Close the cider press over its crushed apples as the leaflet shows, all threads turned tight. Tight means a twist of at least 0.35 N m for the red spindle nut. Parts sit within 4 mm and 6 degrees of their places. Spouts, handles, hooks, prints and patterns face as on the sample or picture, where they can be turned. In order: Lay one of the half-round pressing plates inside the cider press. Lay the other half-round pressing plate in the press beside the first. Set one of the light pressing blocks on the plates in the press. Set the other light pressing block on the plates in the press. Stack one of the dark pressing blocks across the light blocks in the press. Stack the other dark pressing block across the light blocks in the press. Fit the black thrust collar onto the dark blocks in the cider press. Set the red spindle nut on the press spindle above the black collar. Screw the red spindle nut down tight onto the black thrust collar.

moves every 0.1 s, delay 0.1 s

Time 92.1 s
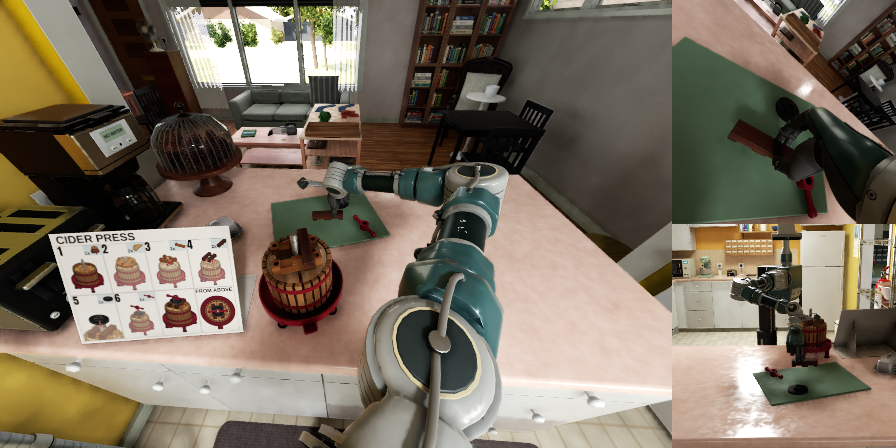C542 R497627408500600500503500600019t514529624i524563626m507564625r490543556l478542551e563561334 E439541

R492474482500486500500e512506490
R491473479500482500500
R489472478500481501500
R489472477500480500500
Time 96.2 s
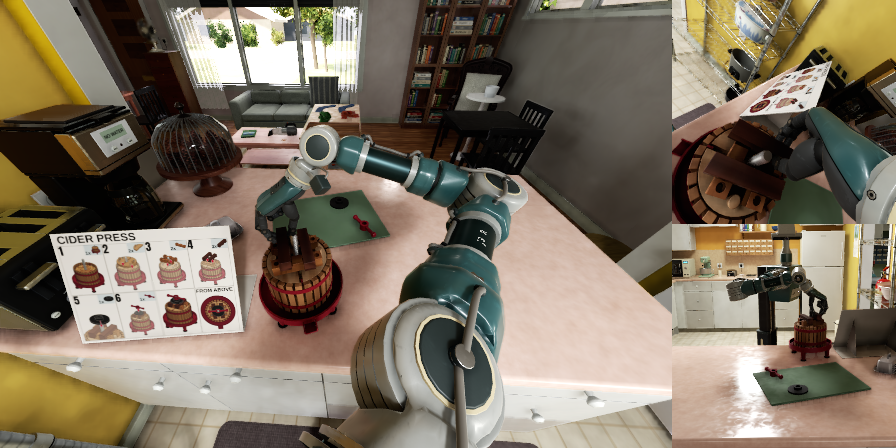C542 R467592341499600497402499478019t515529624i524563626m507564625r490543556l478542551e567564332 E439541

R500508498
R500507498
R500506498
R500505499
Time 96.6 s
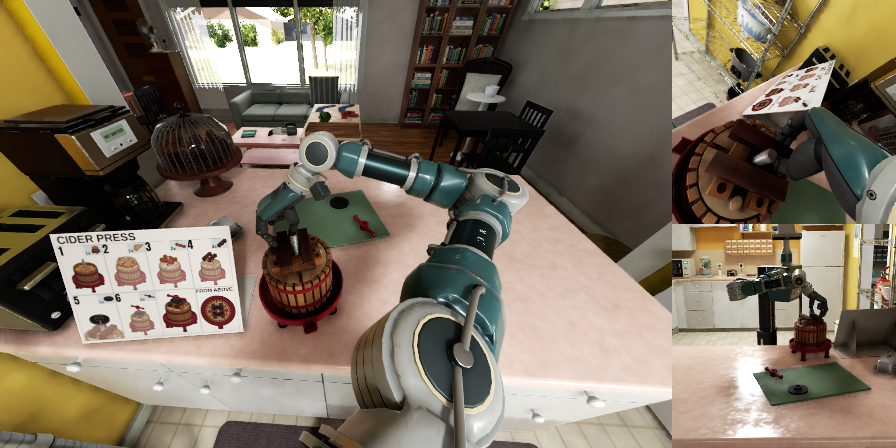C542 R467595341499600497402499478019t515529624i524563626m507564625r490543556l478542551e567564331 E439541

hold
hold
R500503499
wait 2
R500501499t502513496i499493498m499494498
R500500498t500499500i500499500m500499500
Ri500501500m500501500
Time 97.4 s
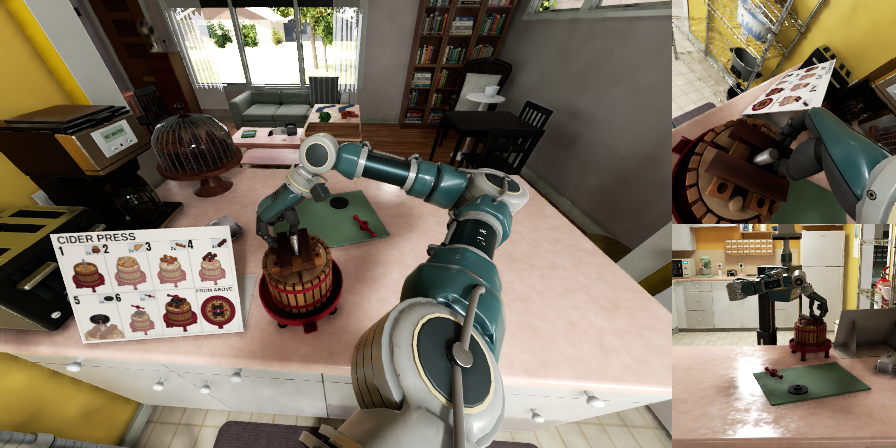C542 R467595341499600497402499478020t515528624i524563626m507564625r490543556l478542551e567564332 E439541

Rt500499500i500502500m500502500
Rt500499500i500503500m500503500
Rt500498500m500503500
R500499499i500502500
R500492499t500499500i500502500m500501500r500498502l500499502
R500482499t500501500r500499504l500499503
